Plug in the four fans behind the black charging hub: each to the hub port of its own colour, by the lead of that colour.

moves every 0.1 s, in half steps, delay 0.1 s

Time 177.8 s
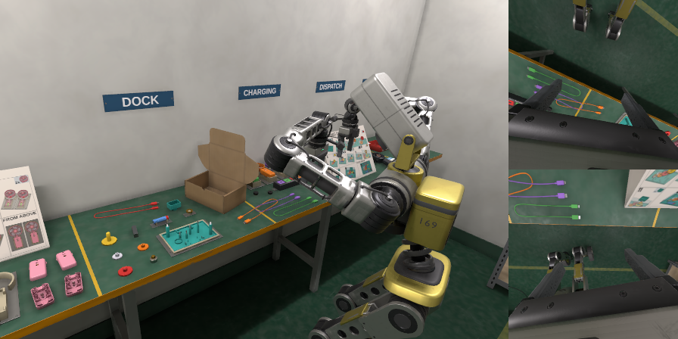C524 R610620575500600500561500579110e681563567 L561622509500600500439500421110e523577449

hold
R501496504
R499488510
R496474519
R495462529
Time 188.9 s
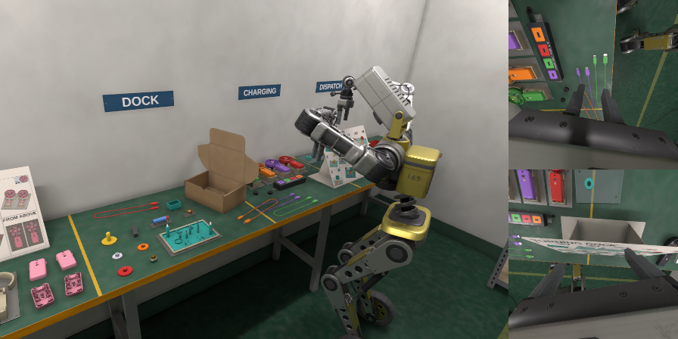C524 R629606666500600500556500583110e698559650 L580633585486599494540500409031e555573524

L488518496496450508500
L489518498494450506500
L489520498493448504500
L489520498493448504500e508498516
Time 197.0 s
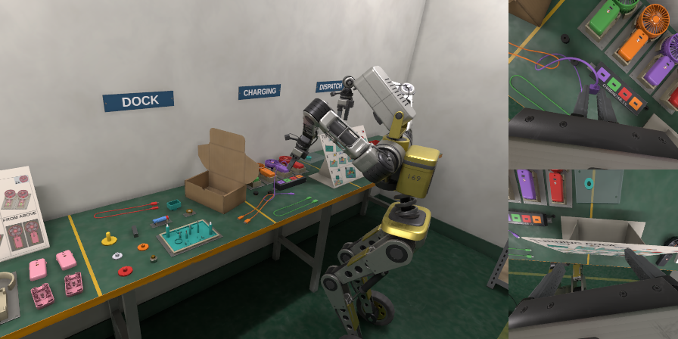C524 R629606666500600500556500583110e698559650 L551652601463591517543500590016e562565530

L478520532520538530500e462550479
L482526527523536528500e458560473
L484532520524534525500e461560473
L490532514522530522500e464564471
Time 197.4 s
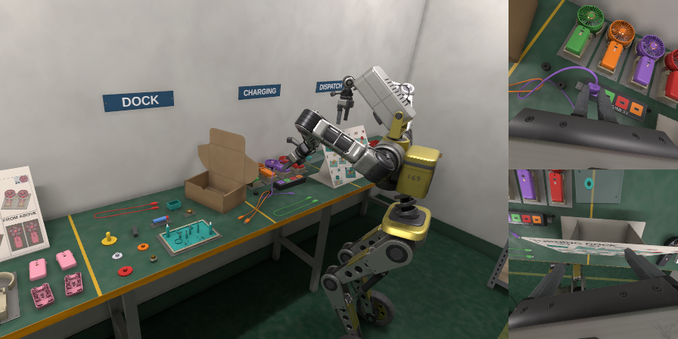C524 R629606666500600500556500583110e698559649 L546656607452577542566500575016e554575526

L495530511517524515500e470564472
L496526508512516511500e478550478
L496520505
L498514504502502503500
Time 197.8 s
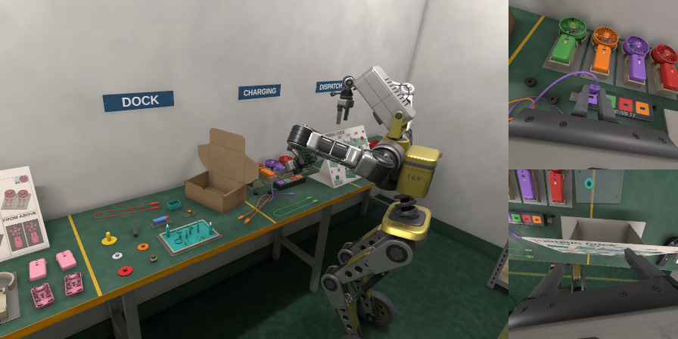C524 R629606666500600500556500583110e698559650 L545663610453565559578500562016e548588521

L498508504
L498506501500500500500
hold
hold
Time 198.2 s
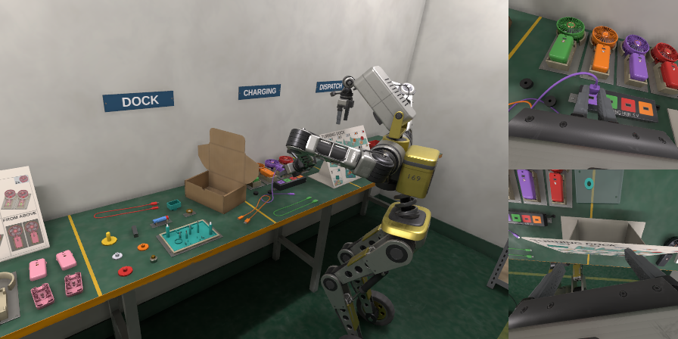C524 R629606666500600500556500583110e698559649 L545665610452564561579500562016e547590521

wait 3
L501510502
L504522502
L504526502
L501522502
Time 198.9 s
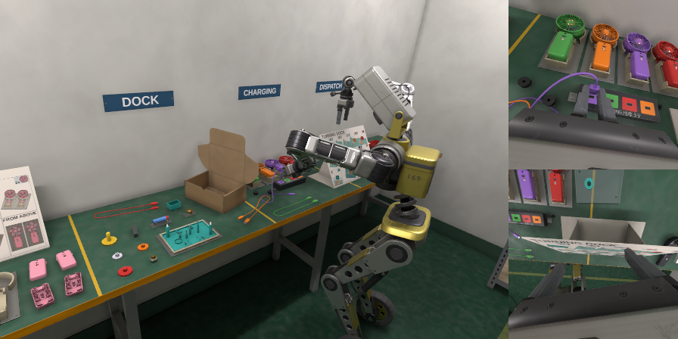C524 R629606666500600500556500583110e698559649 L545667610452564560579500562016e547592522

L500520500
L500516500
L500516500
L500516500
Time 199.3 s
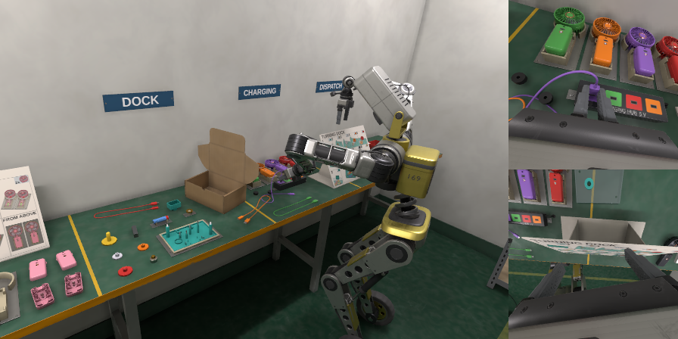C524 R629606666500600500556500583110e698559649 L545672610452564560579500562016e546596523

L500518500e496526493
L500524500e494532492
L499528498e498526501
L499530498
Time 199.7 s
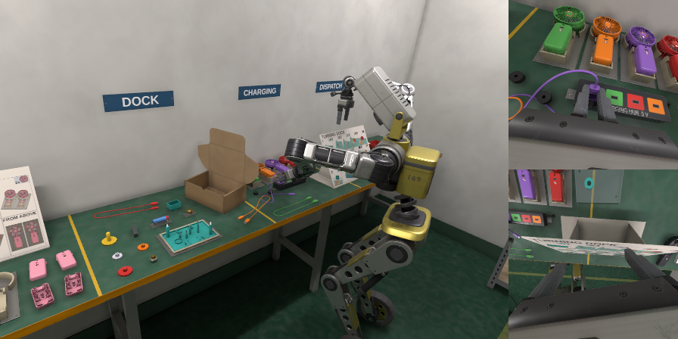C524 R629606665500600500556500583110e698560649 L545673611452562561579500562016e546600522

L499532498
hold
hold
L499514498
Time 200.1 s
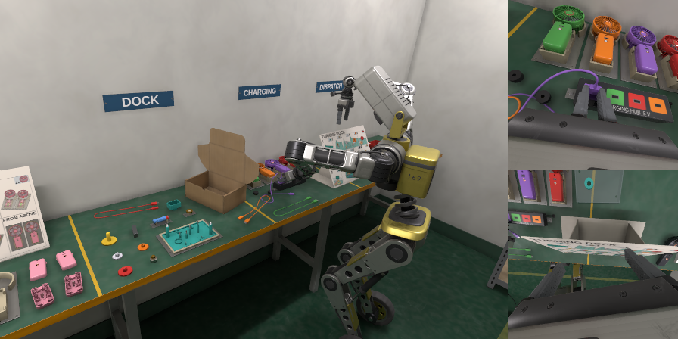C524 R629606665500600500556500583110e698559650 L545674611451562562579500562016e546602522

L499508498
L499504498
L499500498497500499513
hold
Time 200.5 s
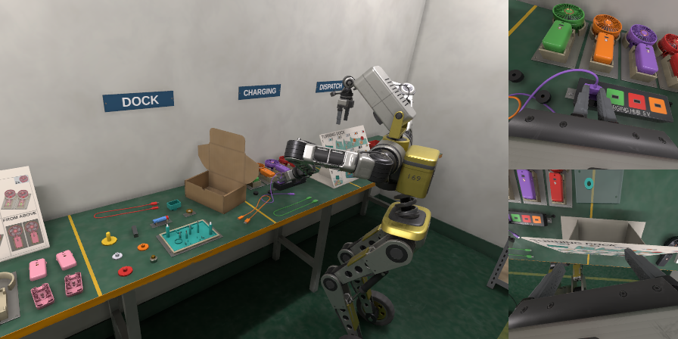C524 R629606666500600500556500583110e698559650 L545674611452563561579500562016e546601522

hold
hold
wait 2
L503496498
L507490493499500498500
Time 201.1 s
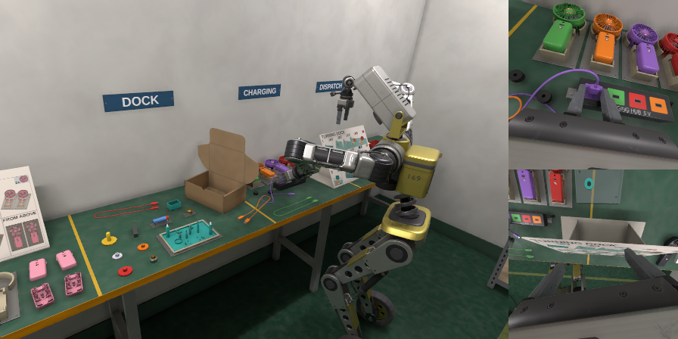C524 R629606666500600500556500583110e698559649 L545674610452564560579501562029e546601522

L512480485495496496500
L514470481489490491500
L512462482482484483500e512444511
L510456486476478478500e518436519
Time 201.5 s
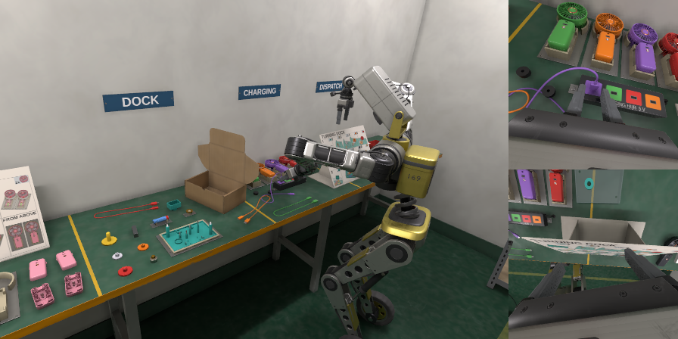C524 R629606666500600500556500583110e698559650 L547669607453569554576500566029e547593522

L506452491472474473500e520440520
L504450492472470468500
L505448489472470465500
L508450487475470462500
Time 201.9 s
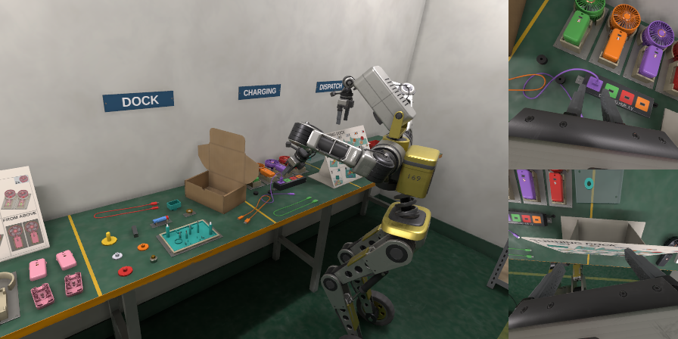C524 R629606666500600500556500583110e698559650 L548660605459585533563501577029e550584525

L511456481476470461500
L515464476478470459500
L518478469480472458500
L517496467482472459500
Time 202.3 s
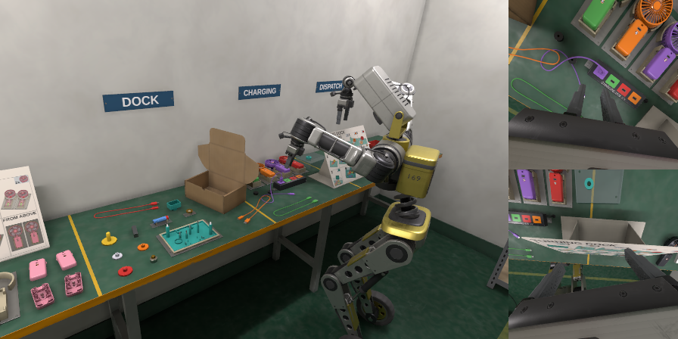C524 R629606666500600500556500583110e698559650 L551650601480598510545500590029e551581526

L515516468485470459500
L515532471487470458500
L512544478490470456500
L507548486493470457500
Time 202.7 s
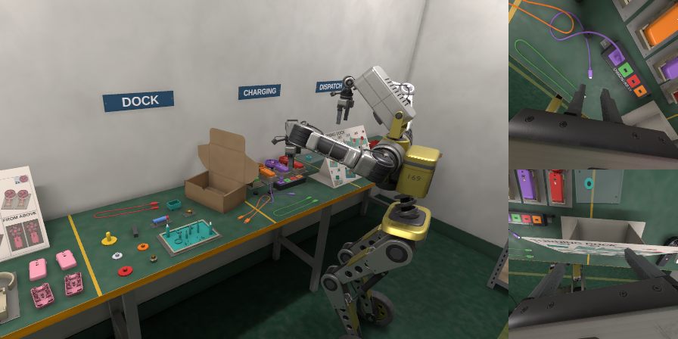C524 R629606666500600500556500583110e698559650 L554652595511599497524500597029e549587525

L505552489495470456500
L503552491497472456500
L504552495500474460500
L506548498501476466500
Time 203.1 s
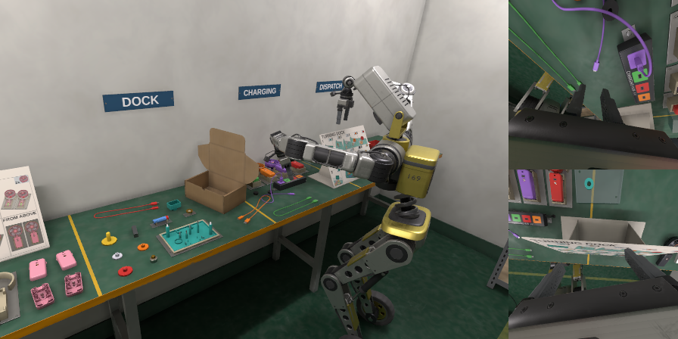C524 R629606666500600500556500583110e698559650 L555663592543590499502500600029e546600523

L510538501501482476500
L511528502502490484500
L511518502502494492500
L508510502
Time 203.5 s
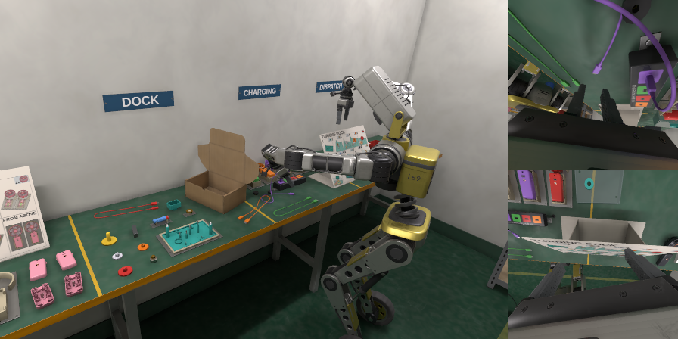C524 R629606666500600500556500583110e698559650 L557671592560580507489500599029e546610522

hold
hold
hold
L500508500
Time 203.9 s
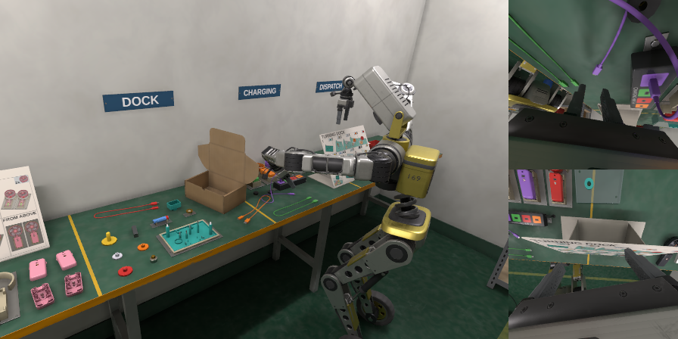C524 R629606666500600500556500583110e698559650 L558672592561579508487500599029e546611521

L501516502
L503528501500498500500
L503536501498496501500
L501538502498496501500
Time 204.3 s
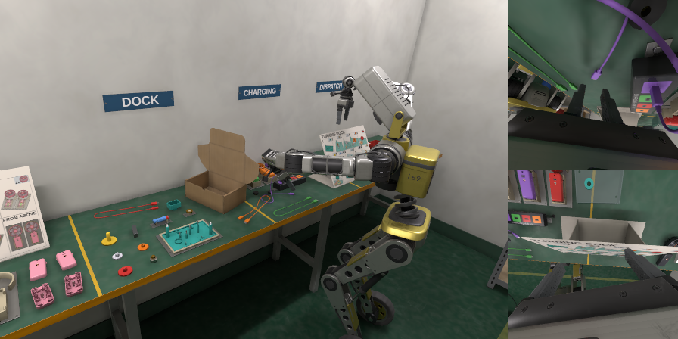C524 R629606666500600500556500583110e698559650 L559677593561579508486500599029e546613522

L501536502
L500526500500498500500
L500516500
L500506500
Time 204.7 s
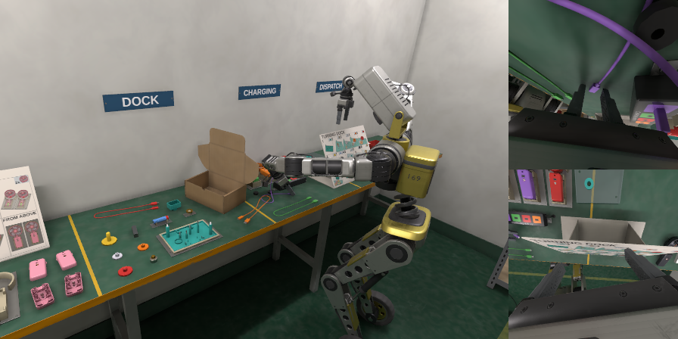C524 R629606666500600500556500583110e698559650 L559683593561579509484501599029e547617523

L500502500500500500503
L500502500500500500471
hold
hold
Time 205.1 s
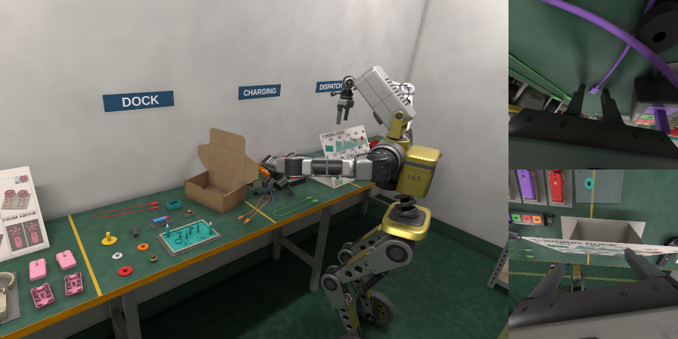C524 R629606666500600500556500583110e698559650 L559683593561579510484500599015e547617523

hold
hold
hold
L500494500498502501500
L501484502499504506500
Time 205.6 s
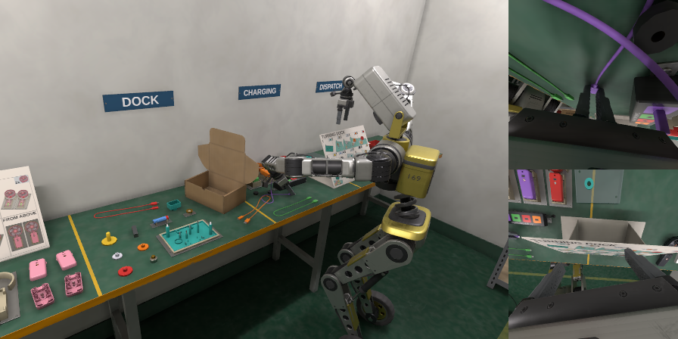C524 R629606666500600500556500583110e698559650 L559683593561579509484500599012e547617523

L499464506499508513500
L498446508499512520500e497446514
L497430517497520528500
L497422524497526535500
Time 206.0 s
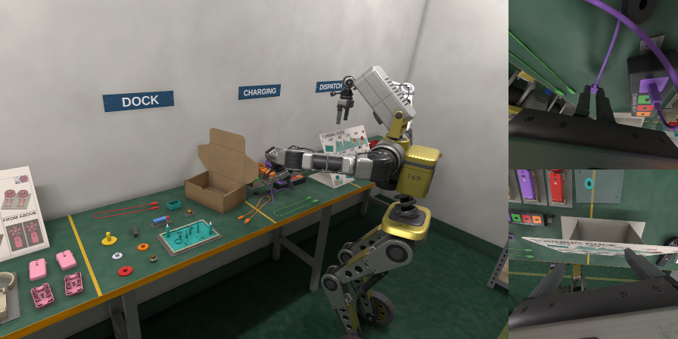C524 R629606666500600500556500583110e698559650 L559675594552585504492500600012e546610524

L495420532500528540500
L492422542503528544500
L491430552504530543500
L490438562506530542500
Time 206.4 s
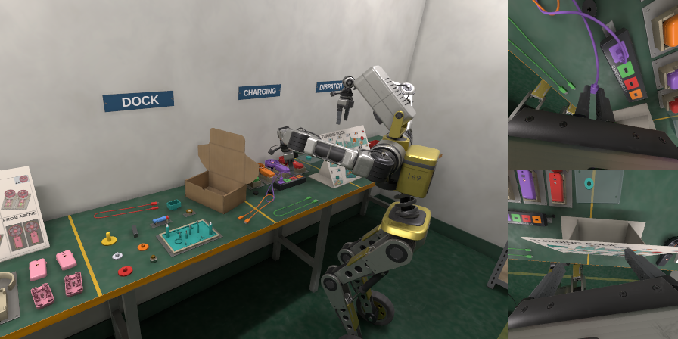C524 R629606666500600500556500583110e698559650 L557658602523597496513501599012e550594532

L488446568510528541500
L486454574513528542500
L485464579515530541500
L484472585518530541500
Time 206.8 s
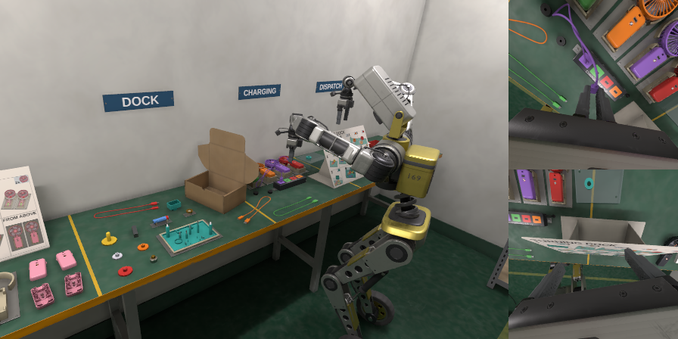C524 R629606666500600500556500583110e698559650 L555647617492600502534501594012e558585543

L484482585519528540500
L484492585521528539500
L482504586524530537500
L482516586526530536500
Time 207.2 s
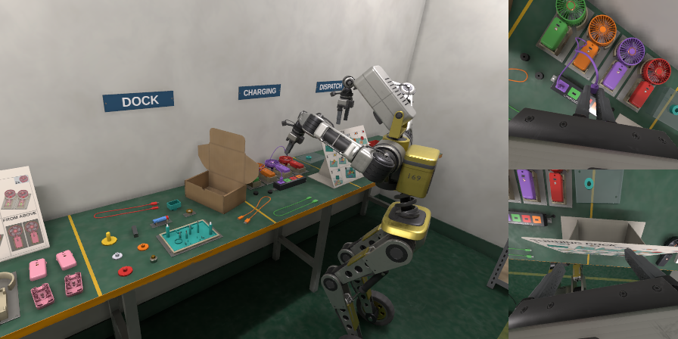C524 R629606666500600500556500583110e698559650 L551643636466592521554501584012e566583552

L484530580528528535500
L486542574529528533500
L489552560529528529500
L494558545527526523500e489548502
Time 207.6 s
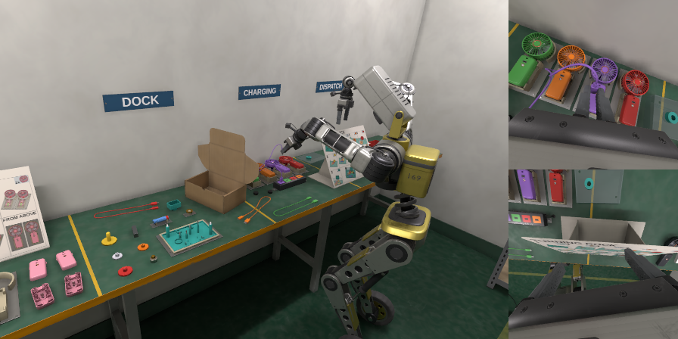C524 R629606666500600500556500583110e699559650 L548650652451574546570501571012e570588557

L495556529523520516500e482558498
L497548517517512511500e482556495
L498530508509506506500
L498520504
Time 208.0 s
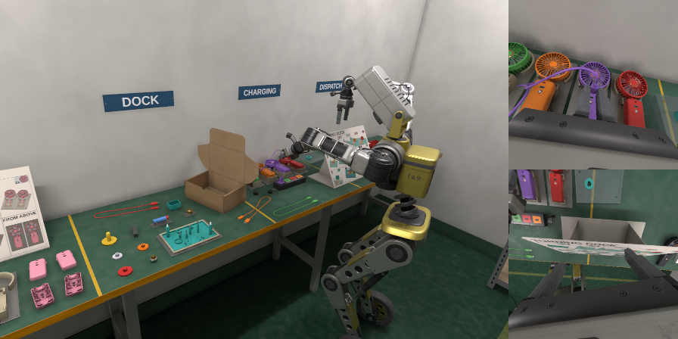C524 R629606666500600500556500583110e698559650 L547661658451561562579500562012e568599558

L497510502500502500500
L498508501
hold
hold
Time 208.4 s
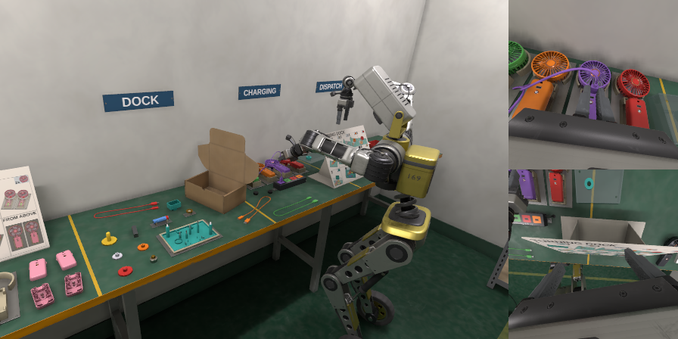C524 R629606666500600500556500583110e698559650 L546663659451560563579500561012e568602558

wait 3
L502510503500498500500
L503520505
L505524504
L501522502
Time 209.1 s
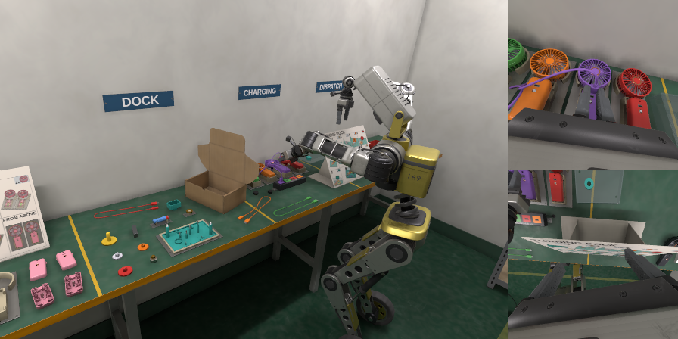C524 R629606666500600500556500583110e698559650 L547665659451560563579500562012e568603559

L500520500
L500516500
L500514500
L500514500
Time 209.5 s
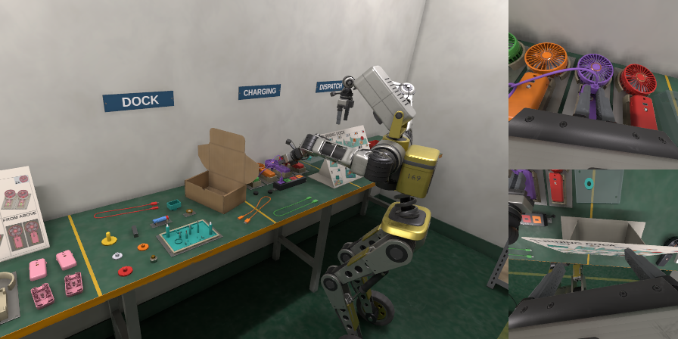C524 R629606666500600500556500583110e698559650 L547669660451560563579500562012e569606559

L500520500e498524497
L500524500e499526498
L500528500e502524503
L500532500
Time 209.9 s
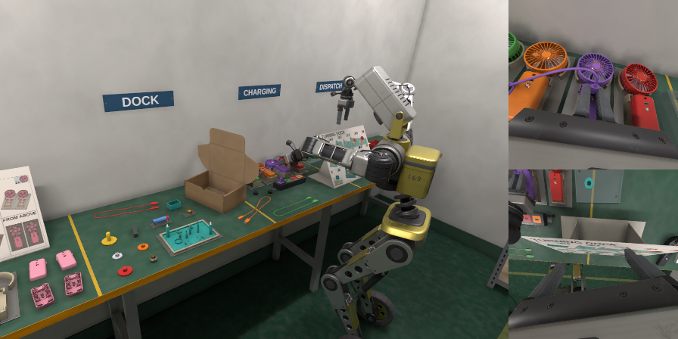C524 R629606665500600500556500583110e698559650 L547670659450559563579500562012e569609559

hold
hold
hold
L500516500
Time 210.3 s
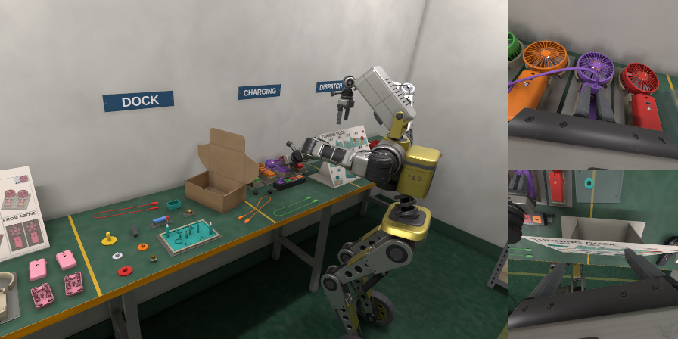C524 R629605665500600500556500583110e698559649 L547671660450558564579500562012e569610559

L500508500
L500504500
L500502500497500499513
hold
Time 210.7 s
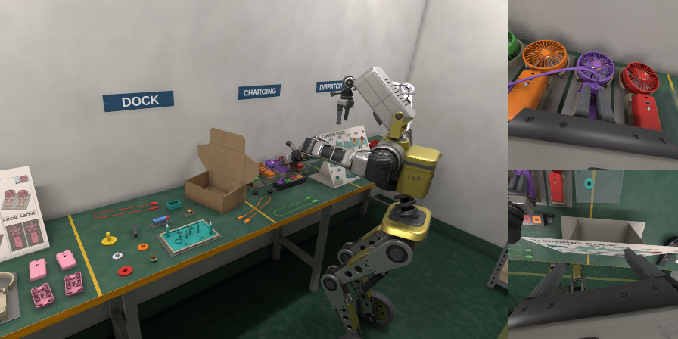C524 R629606666500600500556500583110e698559649 L547671660450560563579500562012e569610559

hold
hold
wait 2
L502494496500500500503
L506488491499498498500
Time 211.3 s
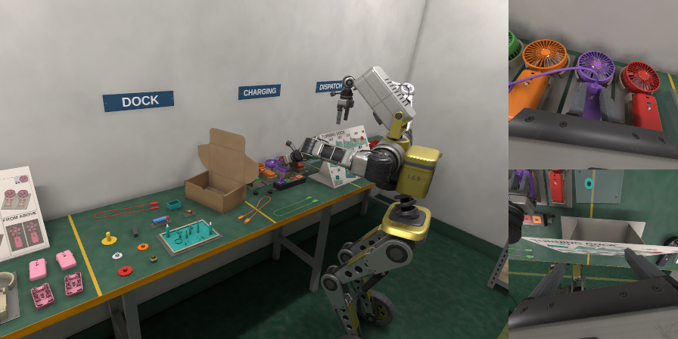C524 R629606666500600500556500583110e698559649 L547671660450560562579501562025e569610559

L511474483497492495500
L516464477492488491500
L517448472484480487500
L516440466480472480500
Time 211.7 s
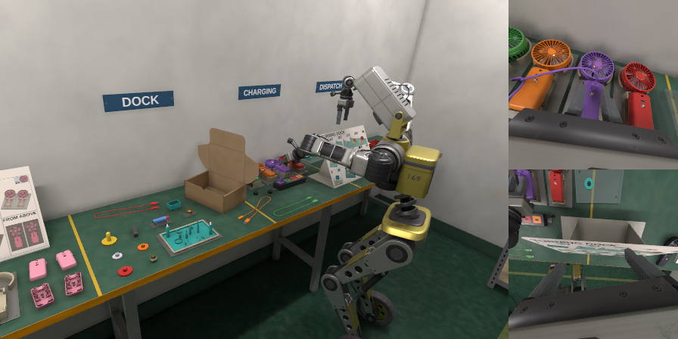C524 R629606666500600500556500583110e698559649 L549666656449564558576500566028e567605558

L518436459476468475500
L520440451476464471500
L522448442478462467500
L525458436480464466500
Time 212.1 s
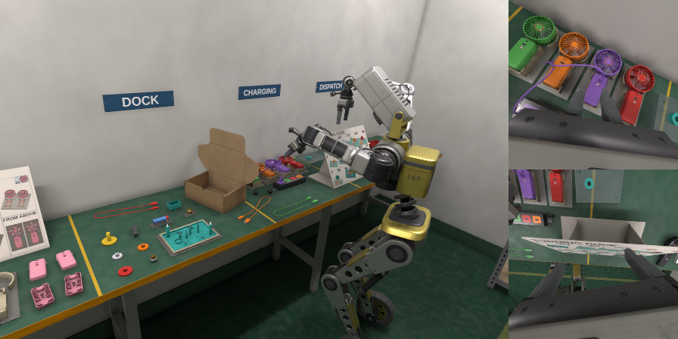C524 R629606666500600500556500583110e698559649 L553652647451580535558500581028e569595558

L525466429482464466500
L526474423484462465500
L526482420486462464500
L526490420489462462500
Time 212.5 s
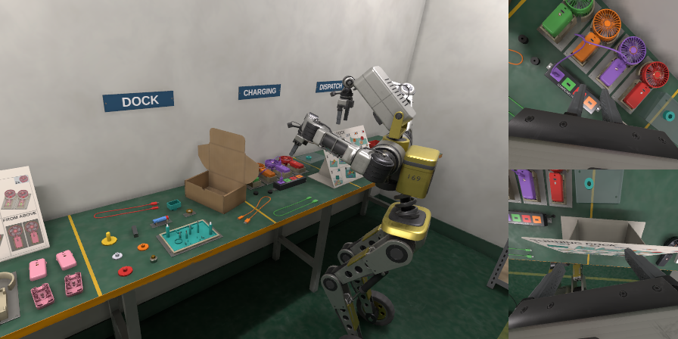C524 R629606666500600500556500583110e698559649 L559645632468594512535500594028e566590554

L526498420492462462500
L526504420494462461500
L528510419496462462500
L526516420501460461500e450520420
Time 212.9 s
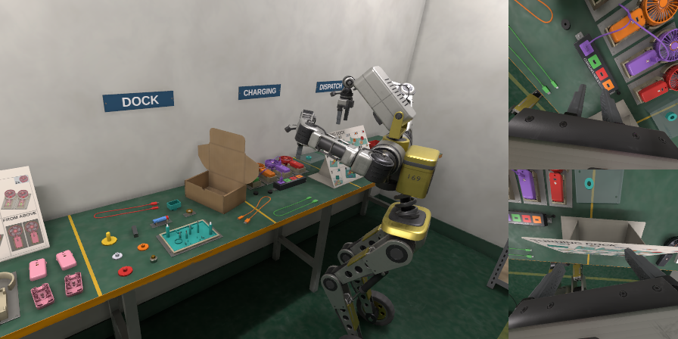C524 R629606666500600500556500583110e698559649 L565643615493600501508500600028e557591544

L526524423502460460500
L527532425505462461500
L525540429508462461500
L522546432511462462500
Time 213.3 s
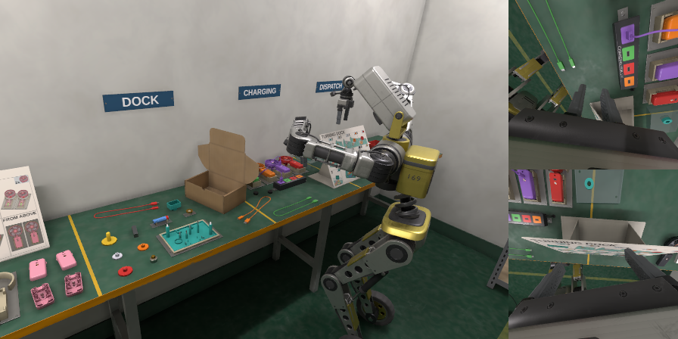C524 R629606666500600500556500583110e698559649 L571648599521598505480499598028e547597525

L519556442512464463500
L519564452515464464500
L516566466515466468500
L513564477515470476500
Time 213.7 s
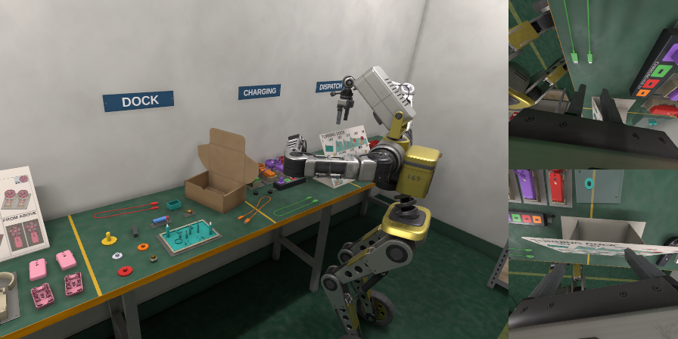C524 R629606666500600500556500583110e698559649 L575659586543587523453500588028e543610502

L511554491512480482500
L510540501508486487500
L508524504506492494500
L506512506
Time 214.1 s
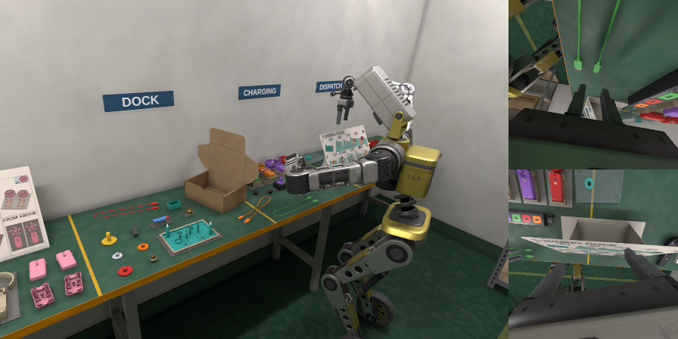C524 R629606666500600500556500583110e698559649 L578671583550577539439500579028e545619491

hold
L501500502
hold
hold
L500508500
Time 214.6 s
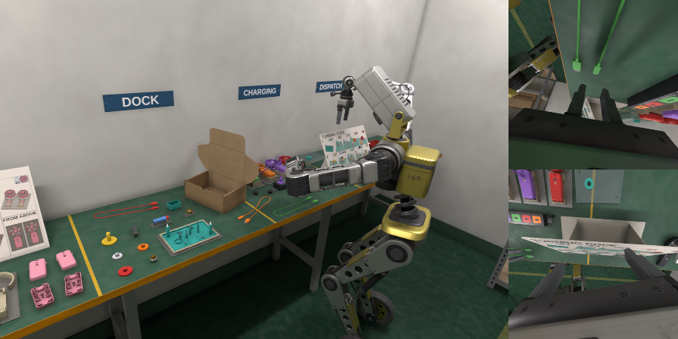C524 R629606666500600500556500583110e698559649 L579672584550577540438500578028e545620491

L500516500
L501528502499502498500
L501536502
L500538500
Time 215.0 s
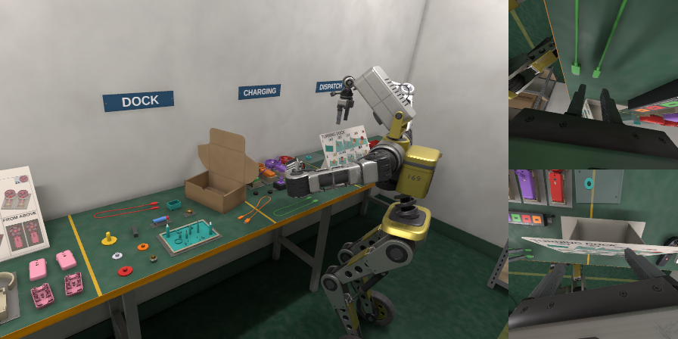C524 R629606666500600500556500583110e698559649 L579675584551577540438500579028e545621491

L500534500
L500526500
L500516500
hold
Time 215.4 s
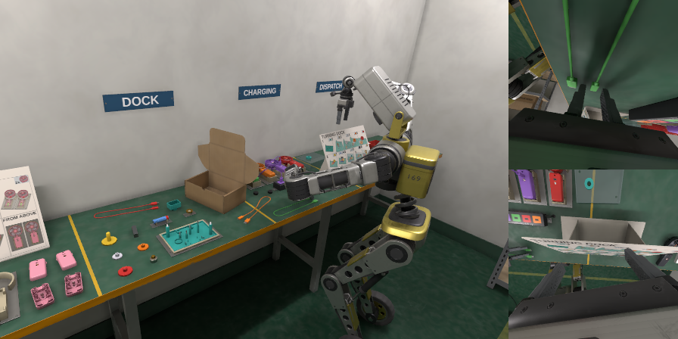C524 R629606666500600500556500583110e698559649 L579683584551576539439501579028e546625492

L500502500
L500502500500500500472
hold
hold
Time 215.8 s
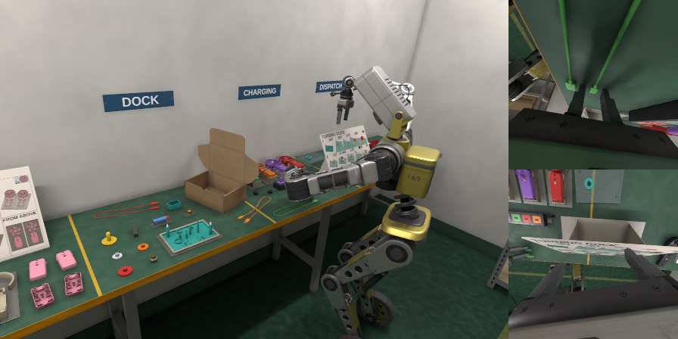C524 R629606666500600500556500583110e698559649 L579683584551576539439500579026e546625492

hold
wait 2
L500494500498502501500
L498484501497504502500
L495464503494510509500
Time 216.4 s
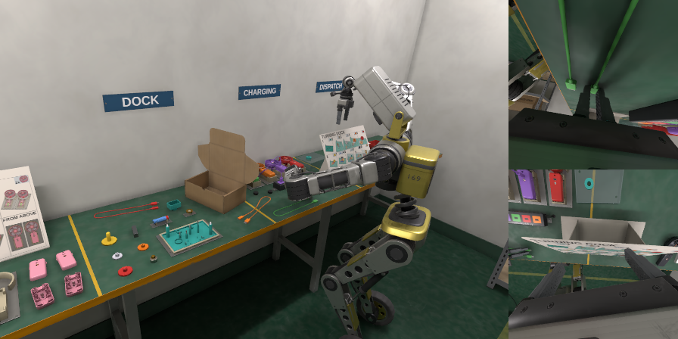C524 R629606666500600500556500583110e698559649 L579683584551577538439501580012e546625493

L492448506490516514500
L483434511487524520500
L476426514485530524500
L466424518484534530500
